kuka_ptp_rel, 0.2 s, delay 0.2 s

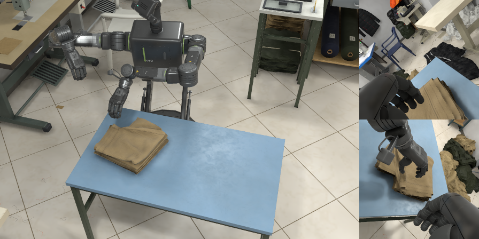R joints 127 79 -77 110 113 -99 -7, 376 -354 322, -14 -15 -98, 69 70 -21, 34, tips 15 22 124, 21 72 125, 4 71 125, -13 72 122, -27 74 109. L joints 108 0 -94 100 49 -79 86, 487 -160 170, 18 -6 -98, -92 33 -19, 44, tips 15 -17 124, 21 -76 125, 4 -77 125, -13 -77 122, -27 -79 110. Torso joints 173. Base. Camera 1932 336 1565, -71 -8 -70, -11 99 -1

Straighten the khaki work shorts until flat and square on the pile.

L: PTP_REL {A1 -0.02, A2 -0.06, A3 -0.02, A4 -0.02, A5 -0.02, A6 -0.02, A7 0.04}
L: GRIP(44.5)
